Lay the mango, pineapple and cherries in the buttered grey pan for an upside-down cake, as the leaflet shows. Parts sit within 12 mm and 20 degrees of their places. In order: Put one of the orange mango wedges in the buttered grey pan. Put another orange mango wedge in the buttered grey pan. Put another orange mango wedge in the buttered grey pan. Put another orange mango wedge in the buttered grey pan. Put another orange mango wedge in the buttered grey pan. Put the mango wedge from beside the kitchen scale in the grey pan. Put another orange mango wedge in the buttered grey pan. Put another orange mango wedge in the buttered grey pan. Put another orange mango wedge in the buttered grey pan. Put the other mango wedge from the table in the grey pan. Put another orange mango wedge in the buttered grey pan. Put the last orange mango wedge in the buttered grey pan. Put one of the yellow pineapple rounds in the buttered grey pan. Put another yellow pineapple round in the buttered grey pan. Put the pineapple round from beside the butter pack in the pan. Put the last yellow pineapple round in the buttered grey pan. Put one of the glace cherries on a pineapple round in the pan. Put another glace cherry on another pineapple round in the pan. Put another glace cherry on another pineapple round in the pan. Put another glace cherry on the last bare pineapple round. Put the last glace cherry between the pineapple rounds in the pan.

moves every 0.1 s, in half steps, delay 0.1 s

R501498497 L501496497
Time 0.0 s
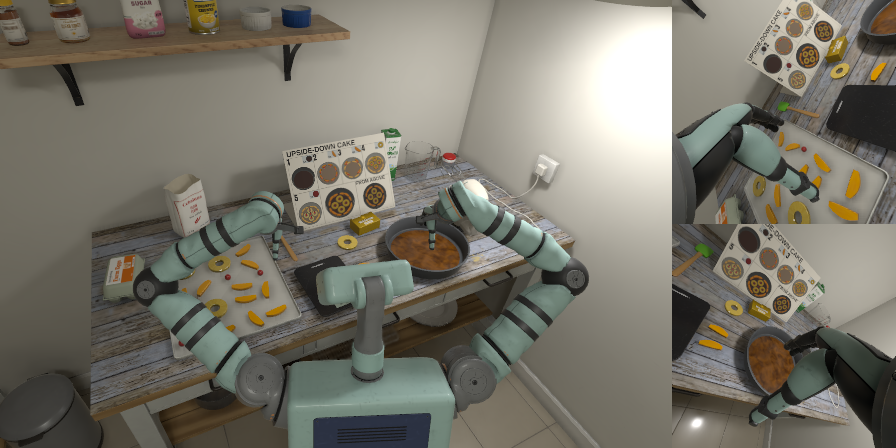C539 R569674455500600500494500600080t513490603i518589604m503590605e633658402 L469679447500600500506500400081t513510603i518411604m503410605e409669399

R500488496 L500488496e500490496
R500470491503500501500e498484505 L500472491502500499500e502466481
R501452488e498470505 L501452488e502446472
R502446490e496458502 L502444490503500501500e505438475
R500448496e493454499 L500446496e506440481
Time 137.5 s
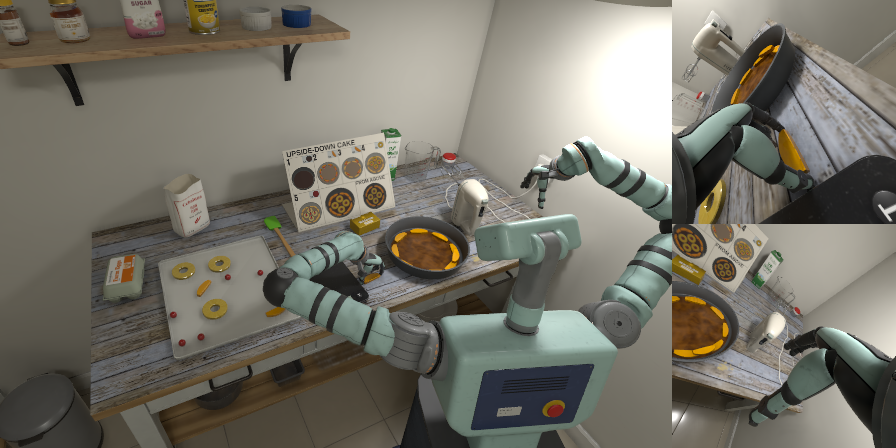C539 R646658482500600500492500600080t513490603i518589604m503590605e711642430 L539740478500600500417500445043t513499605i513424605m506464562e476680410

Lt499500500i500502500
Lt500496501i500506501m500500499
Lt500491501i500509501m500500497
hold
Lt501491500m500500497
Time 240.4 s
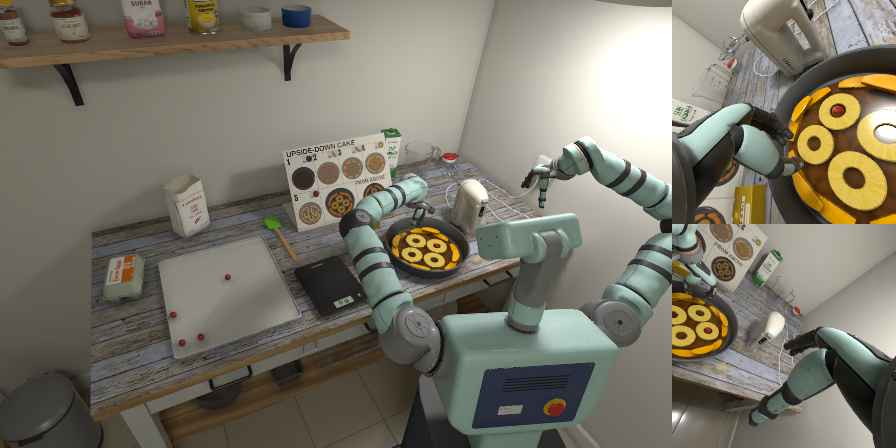C539 R647658483500600500491500600080t513490603i518589604m503590605e712642431 L573717521494599490451488414026t513479604i520441605m506441605e515665447

L392496494500486500500e445504471
L391498492500484500500e448502468
L390496490500482500500
L393498487498482501500
L392498485498482501500
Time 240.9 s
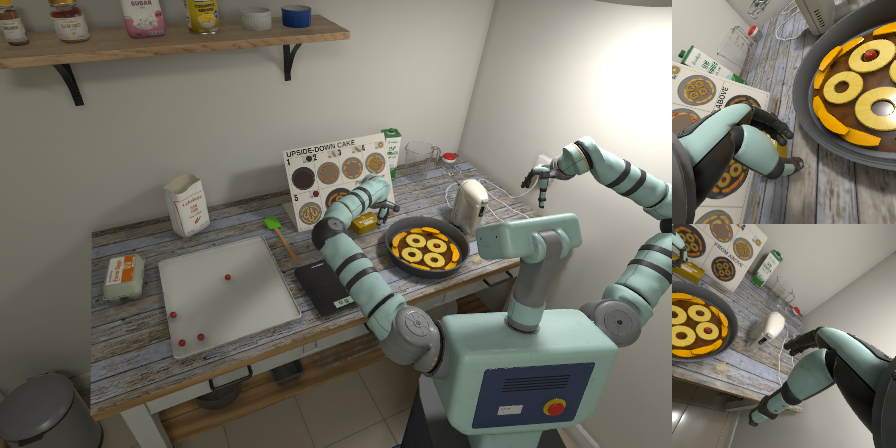C539 R646658483500600500491500600080t513490603i518589604m503590605e712643431 L545717520496599489463488408026t513479604i520441605m506441605e502665439

L393496482500480500500
L394496480501478502500
L394496477499476503500
L395496474498476501500e475496463
L396498472500474500500
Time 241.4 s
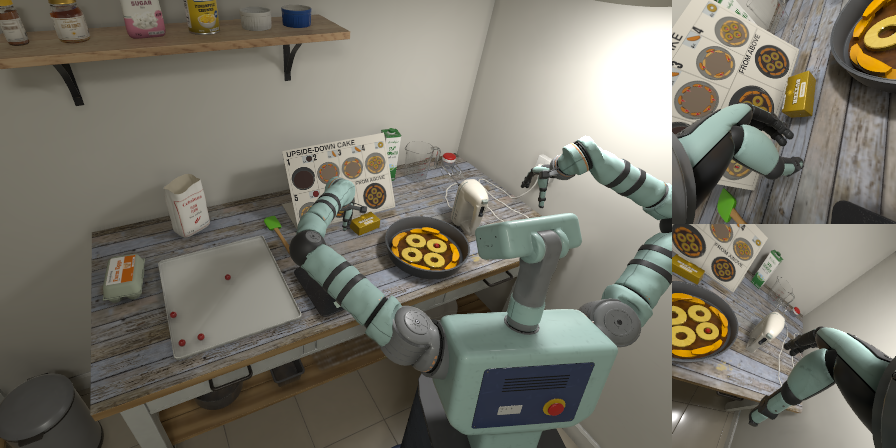C539 R646658483500600500491500600080t513490603i518589604m503590605e712642431 L515717515498599488482488402026t513479604i520441605m506441605e490666427

L397498469501472502500
L398498466500472500500
L399496463500472500500
L400496461499470503500
L399496459499468503500
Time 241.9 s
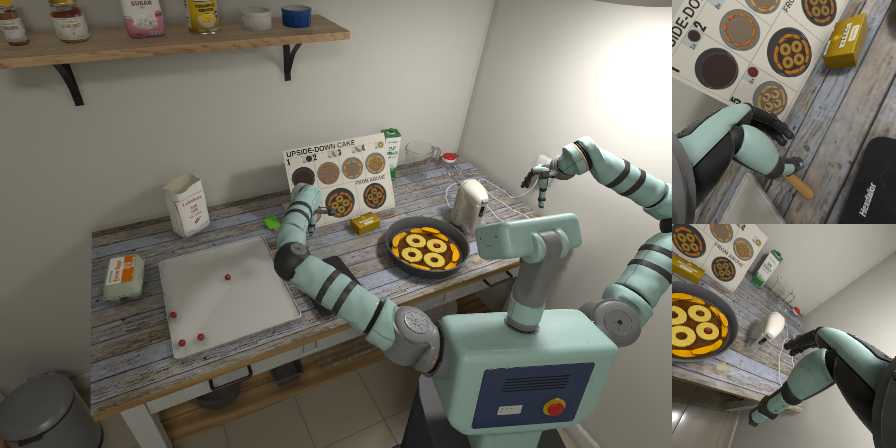C539 R646658483500600500491500600080t513490603i518589604m503590605e712642431 L486717507502599488508488401026t513479604i520441605m506441605e482666416

L402496455500468500500
L402496453500468500500
L404496452501466502500e492496475
L405496449501464502500
L406496446498464501500
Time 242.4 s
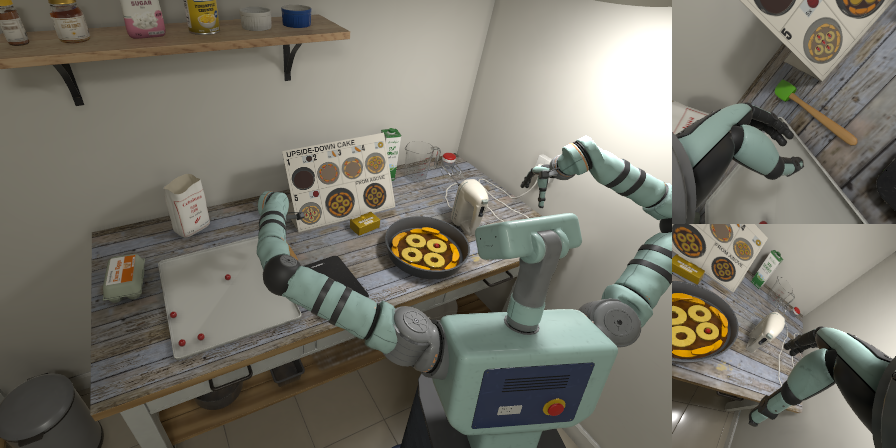C539 R646658483500600500492500600080t513490603i518589604m503590605e712642431 L458717496505599489538488408026t513479604i520441605m506441605e478666406

L408500446498464501500
L410502445501464502500
L416508444501464502500
L423516445498466501500
L443526457498474501500
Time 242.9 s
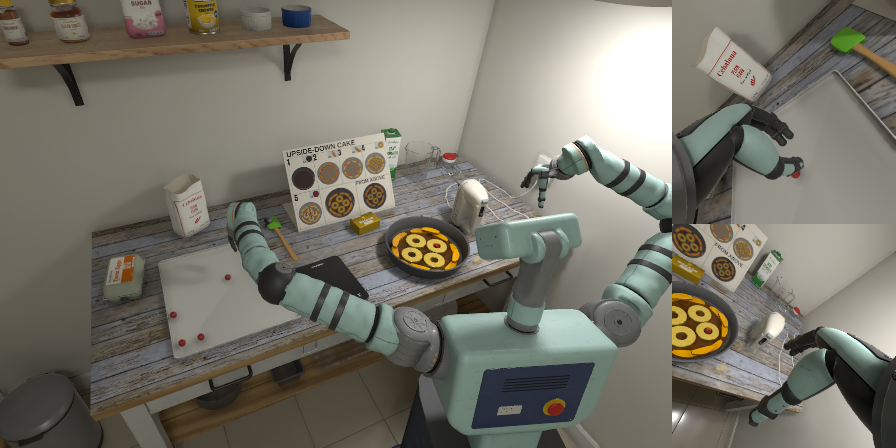C539 R646658483500600500492500600080t513490603i518589604m503590605e712642431 L430719479509599491570487429026t513479604i520441605m506441605e476668400

L467534474501482502500
L484524486
L497508495499498503500
L504498498
hold
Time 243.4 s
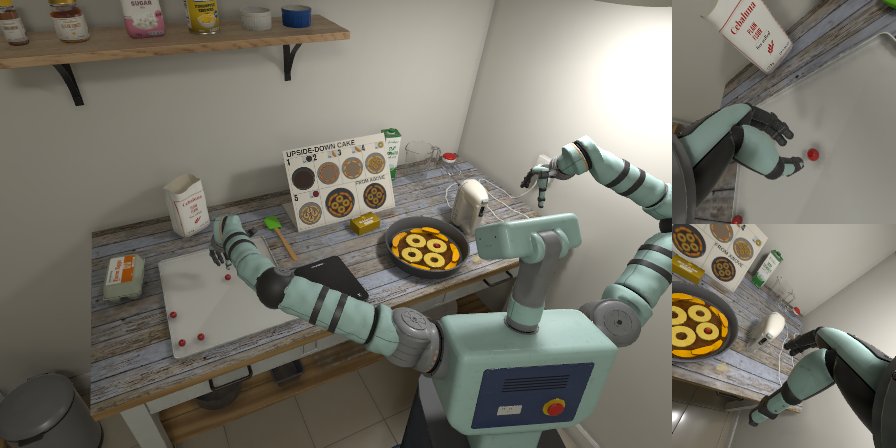C539 R646658483500600500492500600080t513490603i518589604m503590605e712642431 L422726475510599492577488438026t513479604i520441605m506441605e475670400

hold
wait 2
L506496499
hold
L505494497
hold
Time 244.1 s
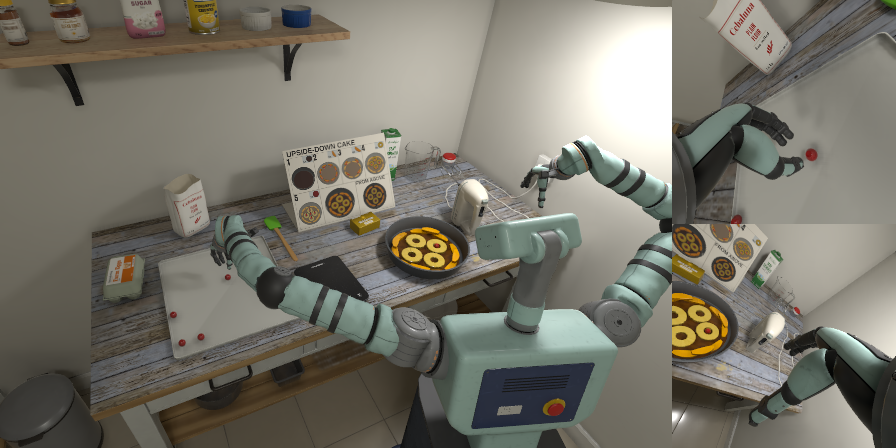C539 R646658483500600500492500600080t513490603i518589604m503590605e711642431 L423726475509599492577488438026t513479604i520441605m506441605e475670400

hold
L504516498
L504536498
L501540497
L501536497
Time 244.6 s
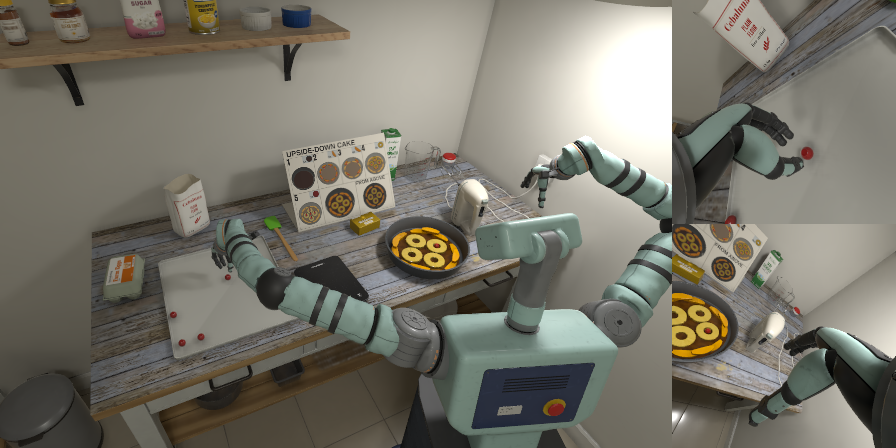C539 R646658483500600500492500600080t513490603i518589604m503590605e711642431 L423731475509599492577488438026t513479604i520441605m506441605e475672401

L503530496
L504524498
L504516498
L504506498e502502513
Le503498510
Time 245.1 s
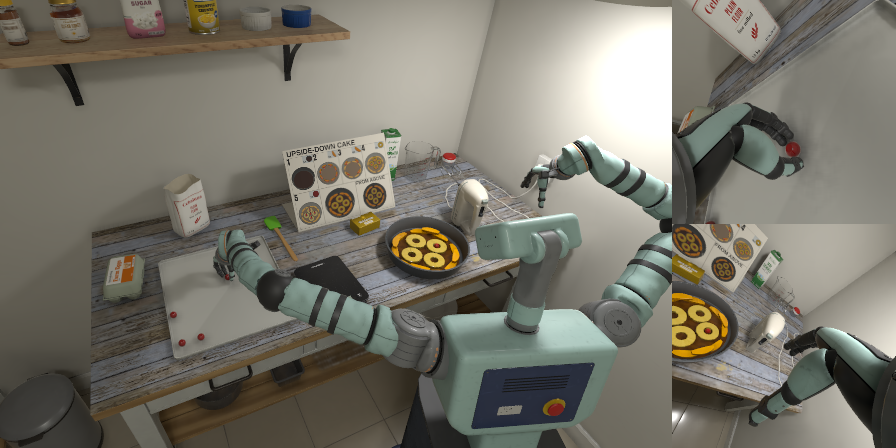C539 R646658483500600500492500600080t513490603i518589604m503590605e712642431 L423739475509599492577488438025t513479604i520442605m506441605e475673402

L504498498
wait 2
Lt500497500i500502500m500503500
Lt500495500i500505500m500505500
Lm500505500
Lt500499500i500501500m500501500
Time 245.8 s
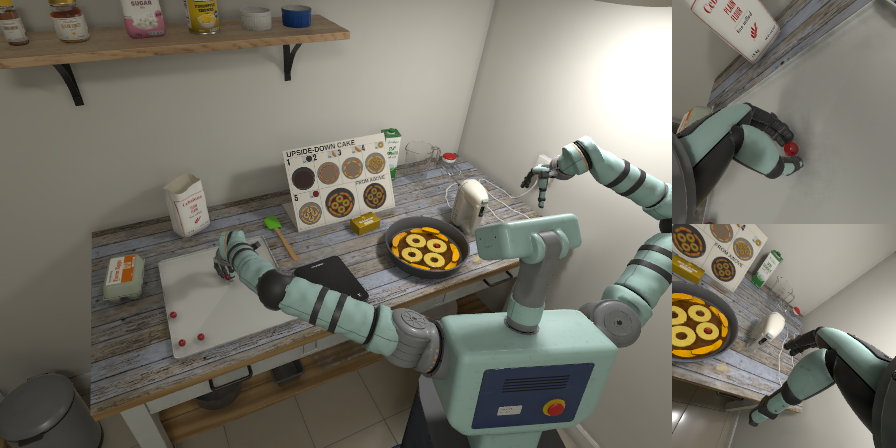C539 R646658483500600500492500600080t513490603i518589604m503590605e711643431 L423739475509599492577488438020t513476604i520444605m506444605e475673402

Lt500498500i500501500m500501500
hold
L501496497
Lt500498500m500502500
Li500501500
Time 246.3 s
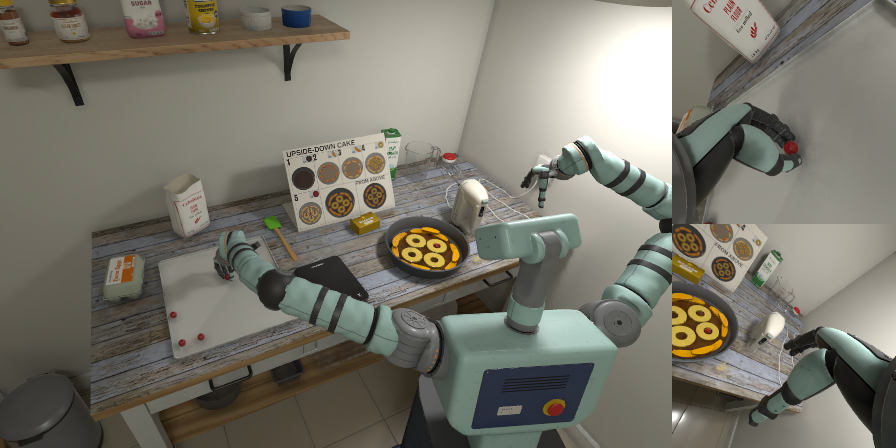C539 R646658483500600500492500600080t513490603i518589604m503590605e711643431 L423739475509599492577488438016t513475604i520446605m506446605e475673402

L504494498t500498500
L504490498t500497499i500502499
L502480499
L501468497i500502500
L503452496m500502499
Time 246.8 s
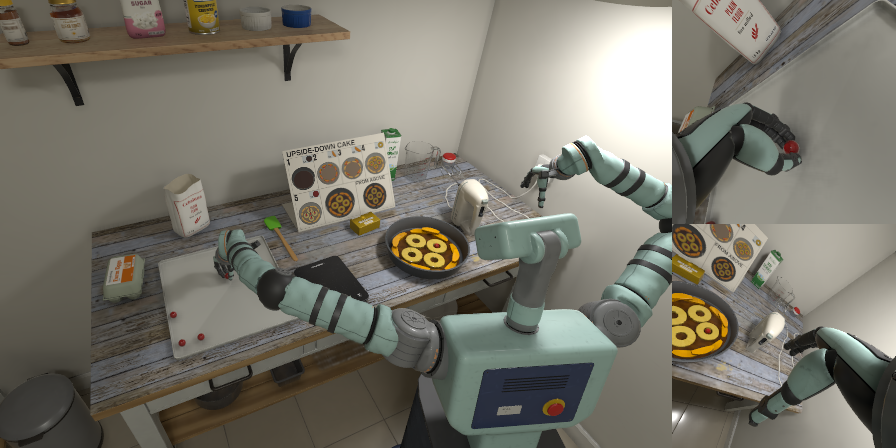C539 R646658483500600500492500600080t513490603i518589604m503590605e711643431 L423737475509599492577488438015t513474604i520446605m506447606e475672401

L504446498
L504462498
hold
Lt500498500m500501500
hold
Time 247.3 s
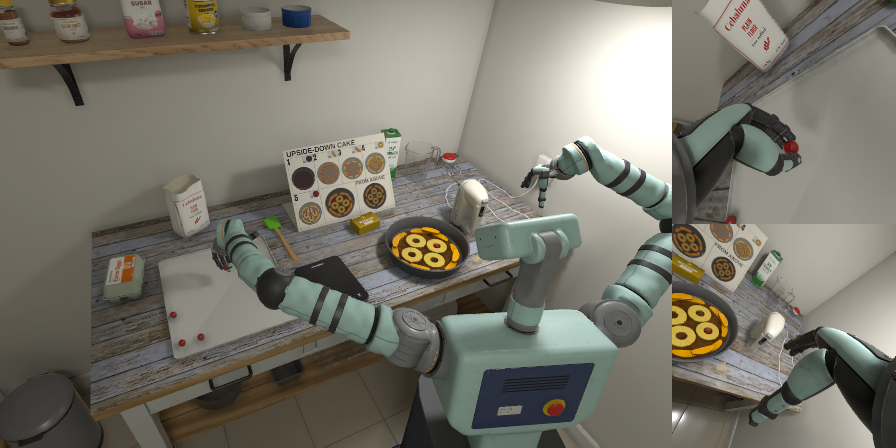C539 R646658483500600500492500600080t513490603i518589604m503590605e711643431 L423729475509599492577488438014t513474604i520447606m506447605e475670400

L504492498t500499500
L509474504
L520454512502504499500i499501500
L541450529500510500500t501499500
L563454545500514500500
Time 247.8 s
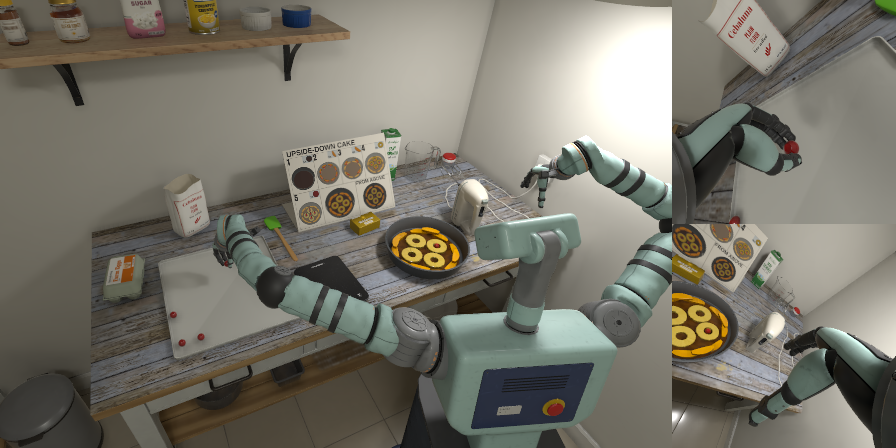C539 R646658483500600500492500600080t513490603i518589604m503590605e711643431 L426723477510599492576488436015t513475605i520447606m506448605e476668401

L578466557500518500500m499500500
L587480562500522500500
L591488562500524500500t500498500e514490538
L594492558499522498500
L597494554499522498500m501500500
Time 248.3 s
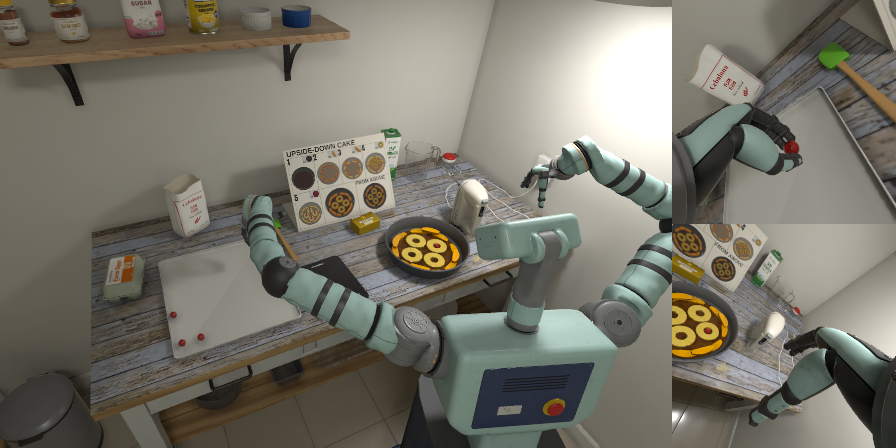C539 R646658483500600500492501600080t513490603i518589604m503590605e711642431 L446717492508599490564488424015t513475605i520447606m505448605e478666406

L598498554502524499500
L599496551502524499500i500501499
L600496548500522500500
L601496545500522500500
L602496543502524499500e528494542
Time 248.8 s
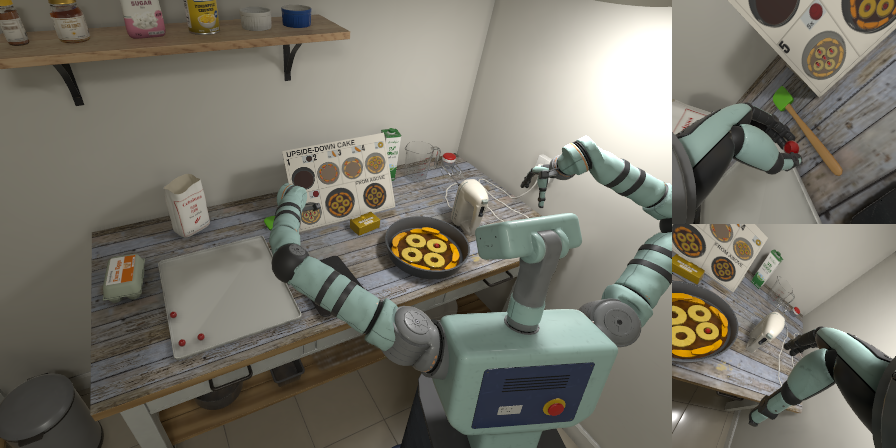C539 R646658483500600500492500600080t513490603i518589604m503590605e712642431 L473717507505599488546487412015t513475605i520447605m506447605e483666416

L604496537502524499500
L605494535500524500500
L606498532500524500500
L606498529501522497500
L606496525501522497500
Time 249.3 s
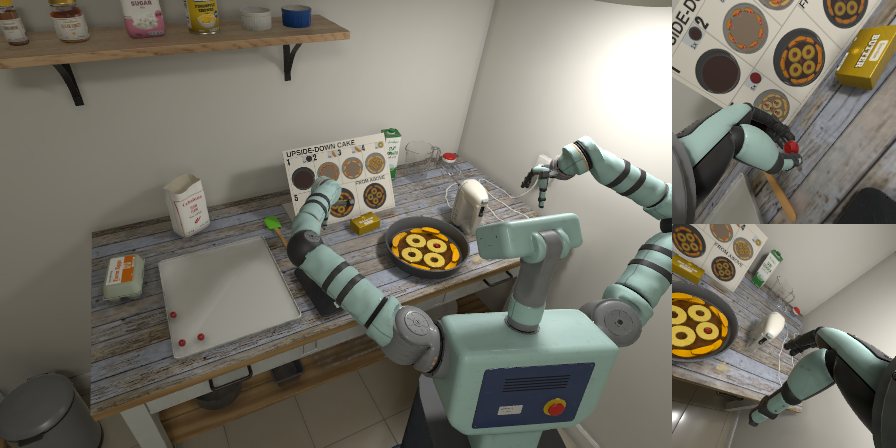C539 R646658483500600500492500600080t513490603i518589604m503590605e712642431 L505717518503599488522487403015t513475605i520447605m506447605e492665429

L607496522500524500500e541500542
L608496520500524500500e547498544
L609496517500524500500e547502541
L609496512502522499500e549500540
L610496510502522499500
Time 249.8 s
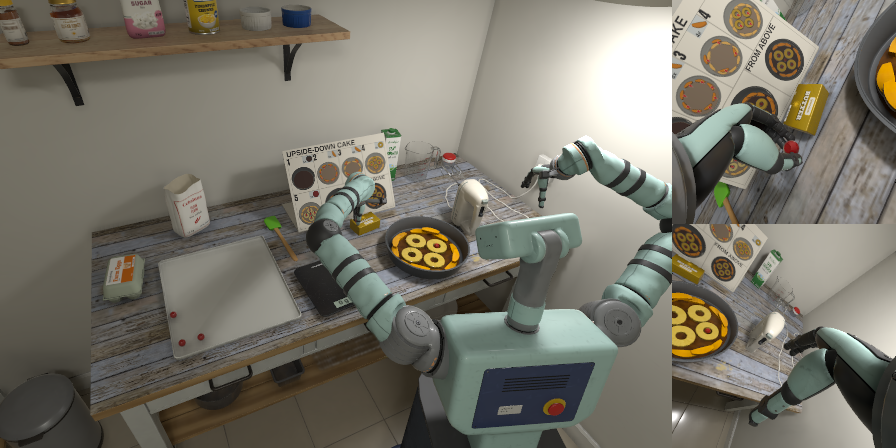C539 R646658483500600500492500600080t513490603i518589604m503590605e712642431 L535717524500599487500487401015t513475605i520447605m506447605e504664440

L611496507502524499500
L609498503500524500500
L607504500499522498500
L608510497501520497500
L603526495502520499500
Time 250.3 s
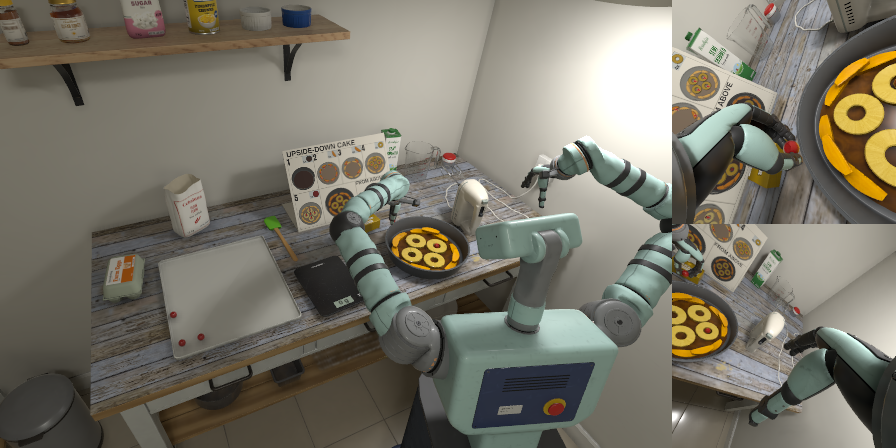C539 R647658483500600500492500600080t513490603i518589604m503590605e712642431 L565718526497599487479487403015t513475605i520447605m506447605e519666449

L591542495502518499500
L563558493500514500500e541532520
L535566494500508500500
L513554496
L503536496
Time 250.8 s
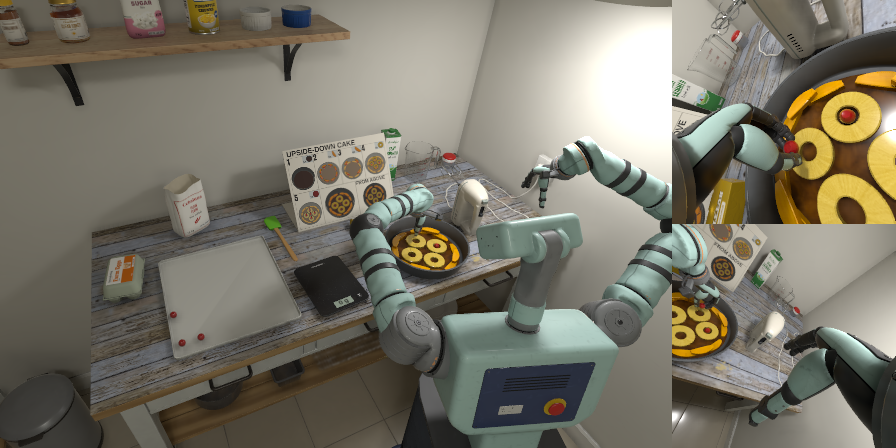C539 R647658483500600500492500600080t513490603i518589604m503590605e712642431 L584733525495599488467487407015t513475605i520447605m506447605e528674454

L500516496
L498502496
hold
hold
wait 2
L496496497
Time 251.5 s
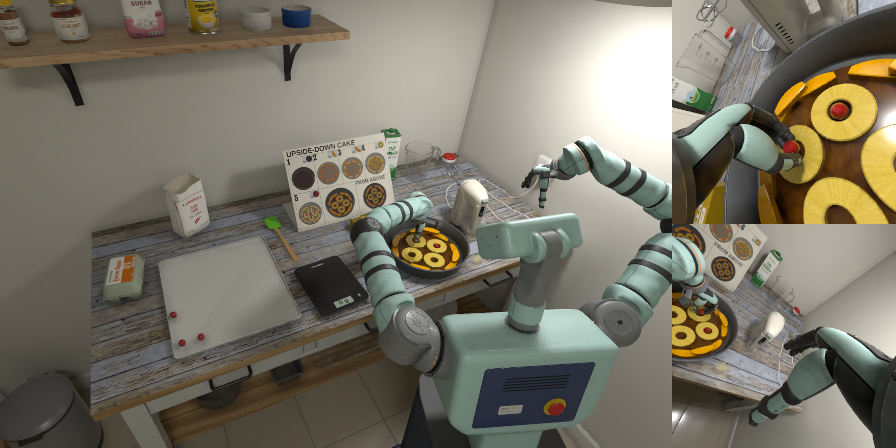C539 R647658483500600500492500600080t513490603i518589604m503590605e712642431 L584736525496599488467487407015t513475605i520447605m506447605e528675454

L494496496
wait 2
L499498498
hold
Lt500499500i500501500
Lt500499500i500501500
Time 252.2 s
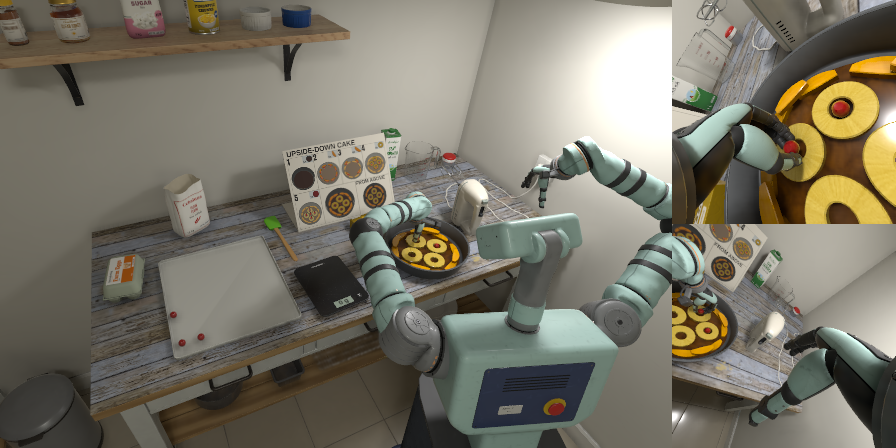C539 R647658483500600500492500600080t513490603i518589604m503590605e712642431 L583736525496599488467487407015t513475605i520447605m506447605e528675454

Lt500501500i500499500m500499500
Lt500502500i500498500m500498500
Lt500503500i500497500m500497500
Lt500503500i500497500m500497500
Lt500505500i500496500m500495500
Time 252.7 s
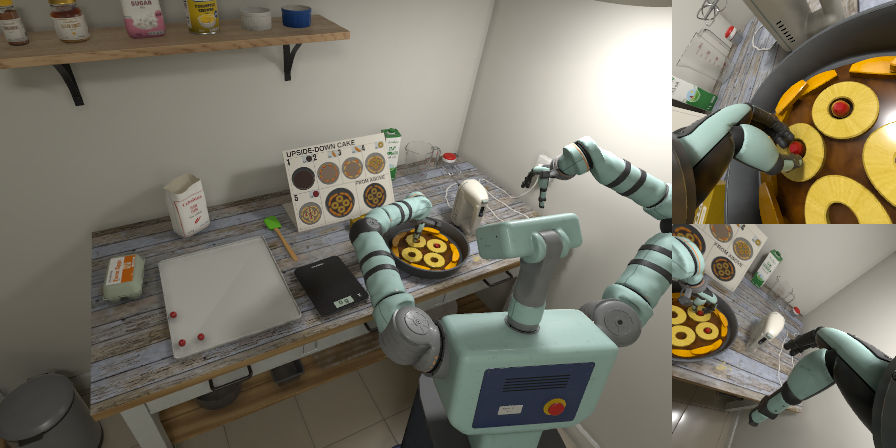C539 R647658483500600500492500600080t513490603i518589604m503590605e712642431 L583736525496599488467487407020t513477605i520444605m506445605e528675454

Lt500503499i500498500
Lm500498500
hold
L498488496
L498468496
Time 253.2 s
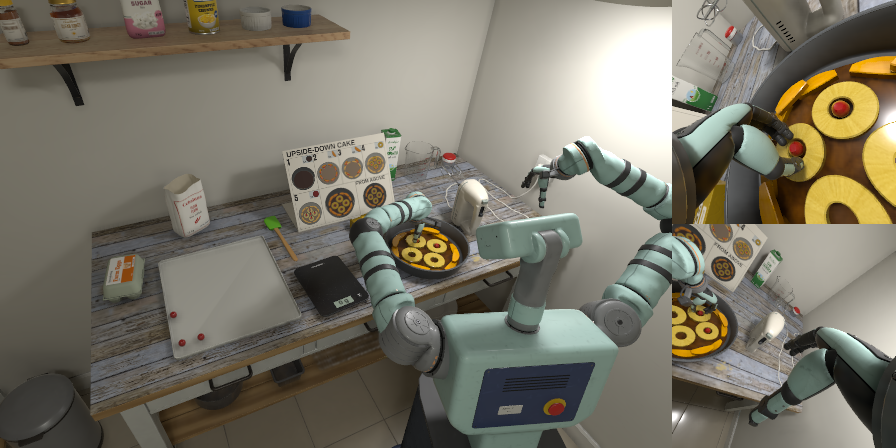C539 R647658483500600500492500600080t513490603i518589604m503590605e712642431 L583735525496599488467487407026t513480604i520442605m506441605e528675454

L492448493
L475432486500498500500
L453428477500494500500
L428440467499492498500e441460467
L410458458499490498500
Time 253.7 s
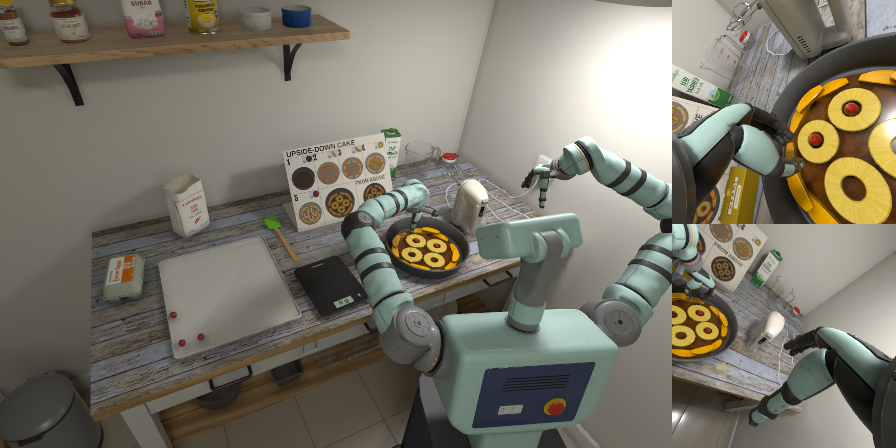C539 R647658483500600500491500600080t513490603i518589604m503590605e712642431 L576721522496599488469488406026t513480604i520442605m506441605e522667451

L402476453500490500500
L399488450498490501500
L399494450498488501500
L401498449498488501500
L402500446498488501500
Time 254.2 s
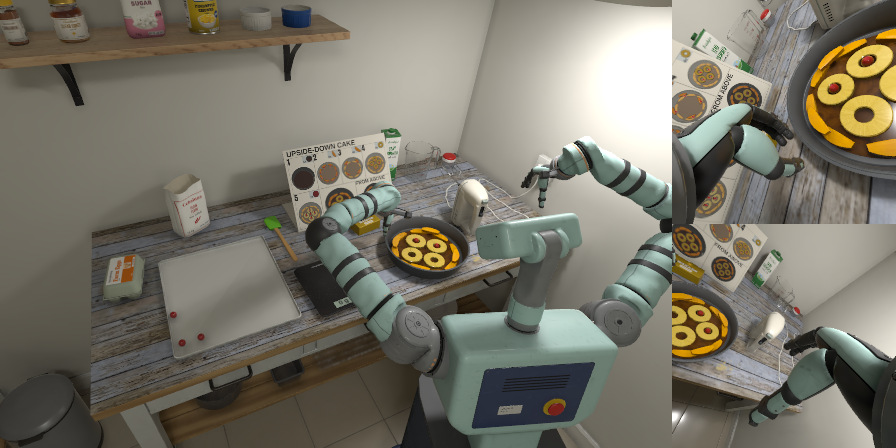C539 R646658483500600500491500600080t513490603i518589604m503590605e712642431 L546717508498599489480489403026t513480604i520442605m506441605e496661432

L403498446498488501500
L403498446497490499500
L402498444497490499500e455502429
L402498444498488501500e461496423
L404498443498488501500e467502425
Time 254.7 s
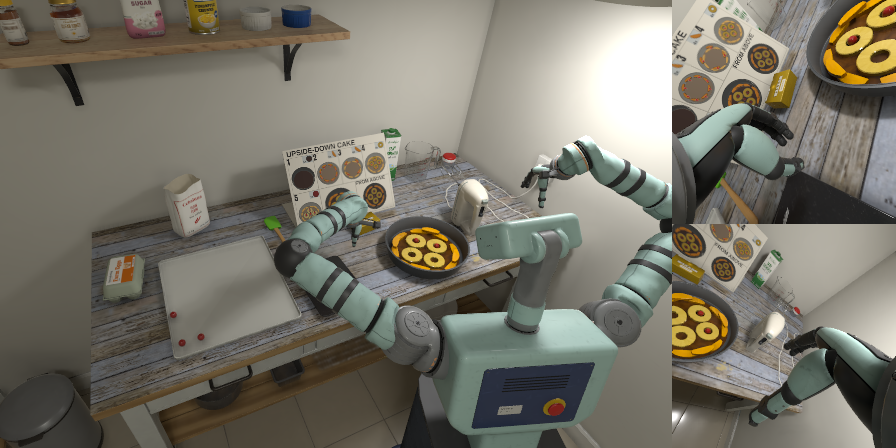C539 R646658483500600500491500600080t513490603i518589604m503590605e712642431 L522717495500599488490488401026t513480604i520442605m506441605e483662415

L406498442498488501500
L408498441498488501500
L410498440498488501500
L409498438498488501500
L409498438498490501500
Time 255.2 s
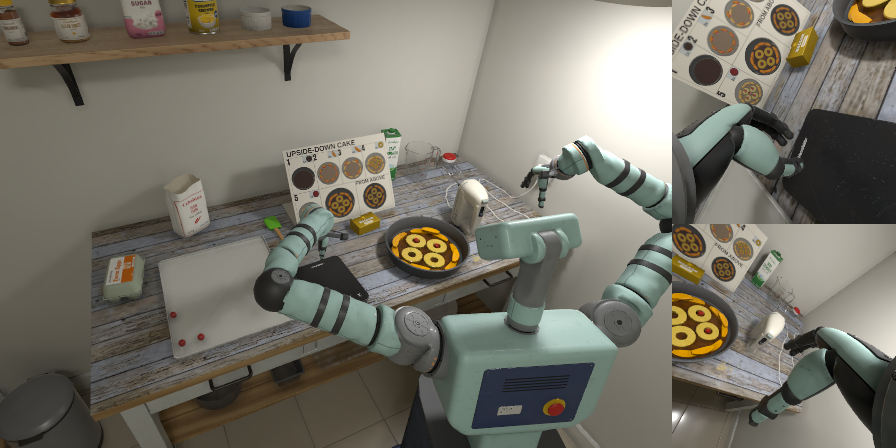C539 R646658483500600500491500600080t513490603i518589604m503590605e711643431 L496717479501599488501488401026t513480604i520442605m506441605e475663393

L410496438498490501500
L412496437498488501500
L414498436500488500500
L414498436500488500500
L413496434498488501500
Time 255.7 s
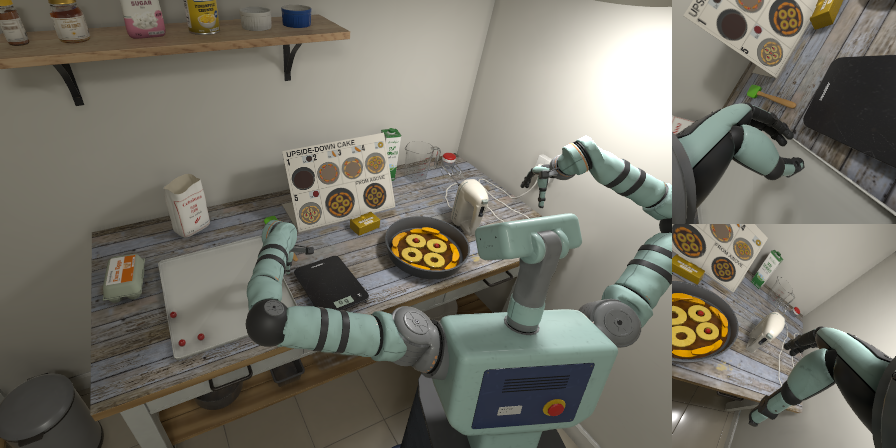C539 R646658483500600500491500600080t513490603i518589604m503590605e711643431 L468717461503599488513488402026t513480604i520442605m506441605e475665370

L415496433499488503500e505512457
L418496434501488502500
L417496432500490500500
L418496429498490501500
L420496430498488501500
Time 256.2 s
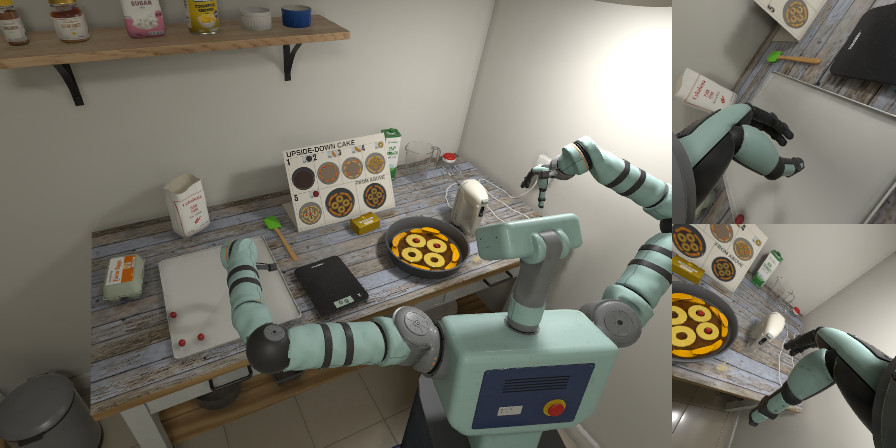C539 R646658482500600500492500600080t513490603i518589604m503590605e711642431 L444717442504599488523488403026t513480604i520442605m506441605e477668358

L419498429498488501500e504510482
L419500427499488503500e501514488
L422506429501488502500
L428514433501490502500
L440522443499492503500
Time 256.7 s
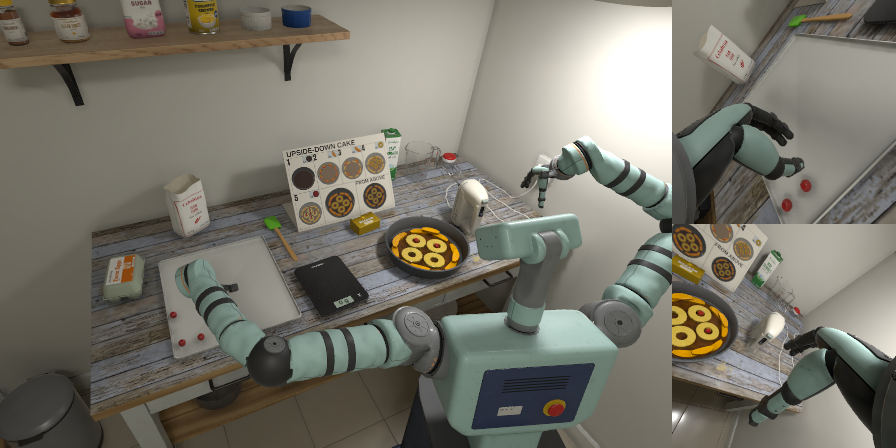C539 R646658483500600500491500600080t513490603i518589604m503590605e711642431 L422719423505599489533488406026t513480604i520442605m506441605e478670355

L461532462498494501500
L479530477498496501500
L493514490
hold
hold
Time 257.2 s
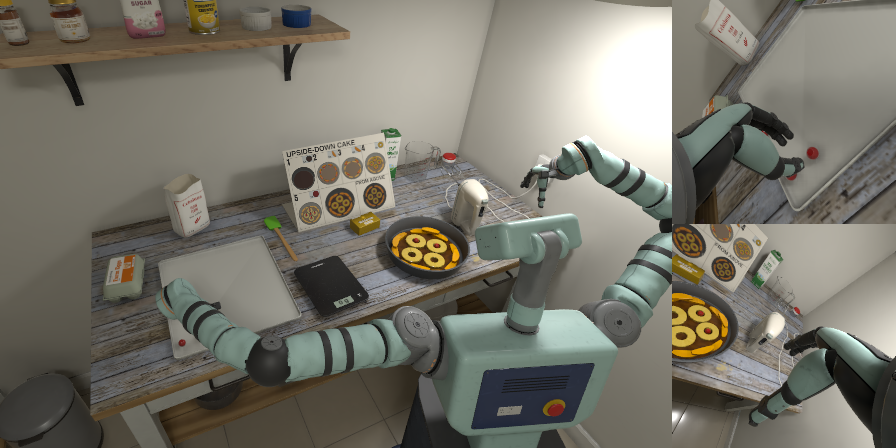C539 R646658483500600500492500600080t513490603i518589604m503590605e711643431 L415725418505599488536487408026t513480604i520442605m506441605e477672356

hold
hold
L504496498
L506496499
hold
hold
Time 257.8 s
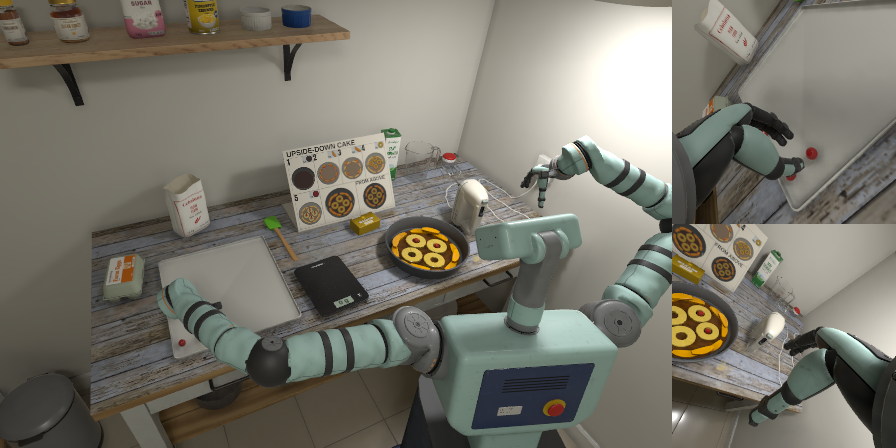C539 R646658483500600500492500600080t513490603i518589604m503590605e711642431 L416725418505599488536487408026t513480604i520442605m506441605e477672356

L504516498
L505534497
L504538498
L502538499
L502532499
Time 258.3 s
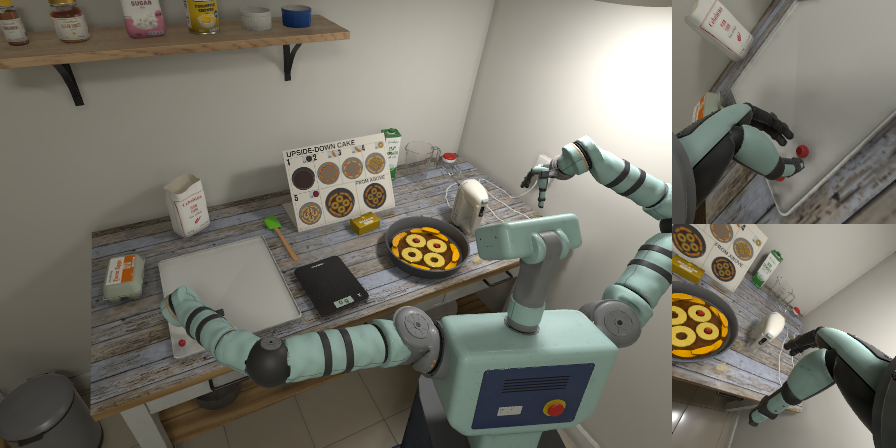C539 R646658483500600500492500600080t513490603i518589604m503590605e711642431 L416734418505599488536487408026t513480604i520442605m506441605e477673356

L504522498
L503514496
L503508496
hold
hold
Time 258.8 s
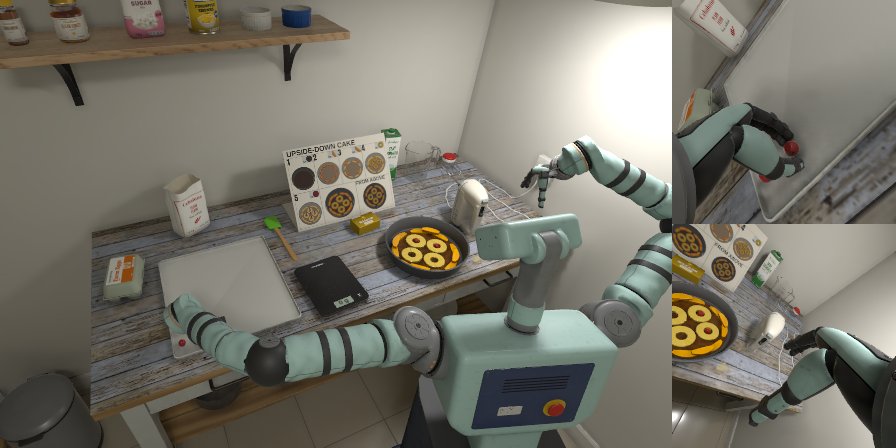C539 R646658483500600500492500600080t513490603i518589604m503590605e711642431 L416739418505599488536487407026t513480604i520442605m506442605e476674357

L502498499t500497500i500502500m500503500
Lt500495500i500505500m500505500
hold
Lt500498500i500502500m500501500
Lt500498500m500501500
Li500501500m500501500
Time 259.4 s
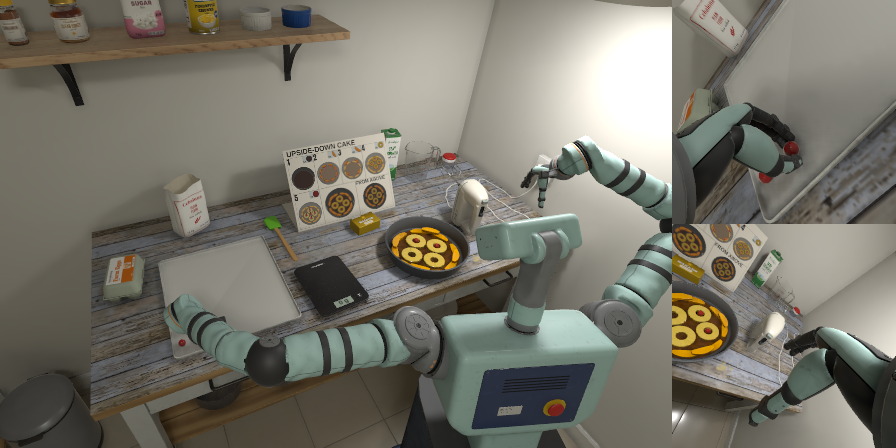C539 R646658483500600500492500600080t513490603i518589604m503590605e711642431 L416739418505599488536487408018t513476604i520446605m506446605e476674357

hold
Lt500498500m500502500
hold
L503494496t500497499
L503490496i500502499m500502499
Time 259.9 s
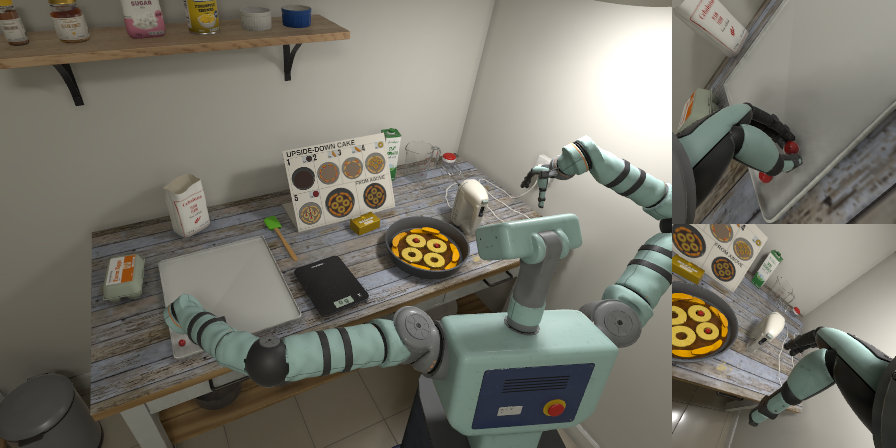C539 R646658483500600500492500600080t513490603i518589604m503590605e711642431 L416739418505599488536487408016t513475605i520446605m506447606e476674357

L502480499
L502468499t500498500i500502500
L504454498
L504446498e504496494
L502464499
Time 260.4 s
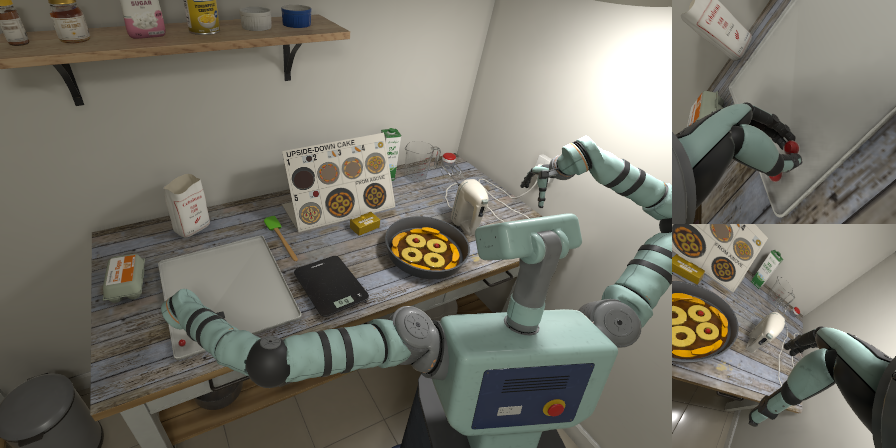C539 R646658483500600500492500600080t513490603i518589604m503590605e711643431 L416731418505599488536487408015t513475604i520447606m506448605e477673355

hold
L502496499t500499499
Lm499500500
L504492498t500499500i500501500
L507474505t500498500
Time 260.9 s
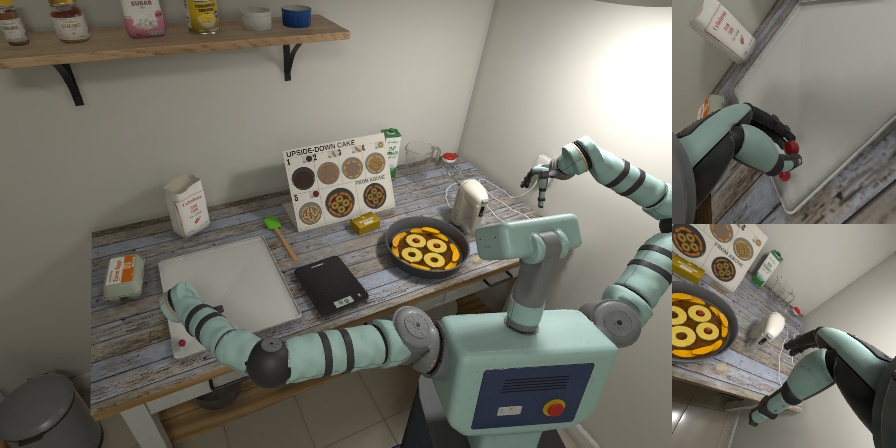C539 R646658483500600500492500600080t513490603i518589604m503590605e711643431 L416729418505599488536487408015t513475604i520447606m505448605e477672355

L514456515501502502500t500497500m500501500
L531452536500506500500
L551456557500510500500i499502499
L563466571502512499500t500499500
L570478577502514499500
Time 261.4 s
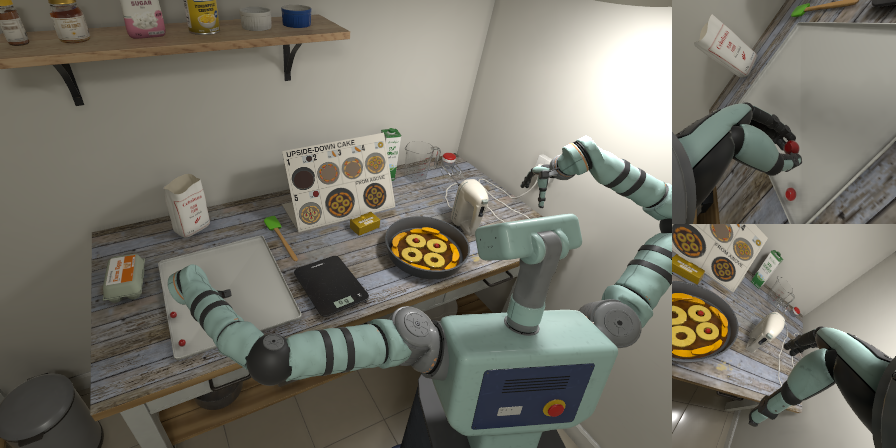C539 R646658482500600500492500600080t513490603i518589604m503590605e711643431 L423719426504599488532487406014t513475605i520447606m505448605e477670356

L573486578500514500500i500501500
L576492576500514500500
L580496574502516499500
L581496573501516497500
L582496571502514499500
